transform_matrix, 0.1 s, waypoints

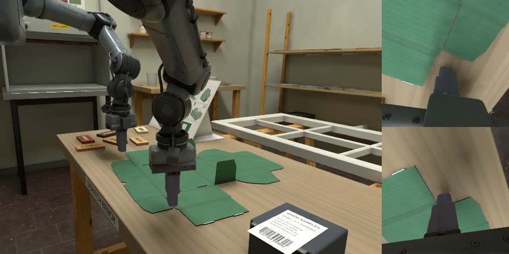R 359 -286 41, 1 0 -100, -98 19 -1, 0. L 351 145 41, 0 0 -100, -97 -22 0, 0. Camera 124 -830 339, 44 87 -22, 89 -45 2
right matrix: -0.193 -0.981 0.009 0.359 -0.981 0.193 0.005 -0.286 -0.006 -0.008 -1.000 0.041; gripper: 0.000
left matrix: 0.225 -0.974 0.003 0.351 -0.974 -0.225 0.002 0.145 -0.001 -0.003 -1.000 0.041; gripper: 0.000

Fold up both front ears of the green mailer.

right matrix: -0.192 -0.981 0.008 0.350 -0.981 0.192 0.005 -0.290 -0.006 -0.007 -1.000 0.040
left matrix: 0.225 -0.974 0.000 0.340 -0.974 -0.225 0.002 0.148 -0.002 0.000 -1.000 0.039; gripper: 0.001
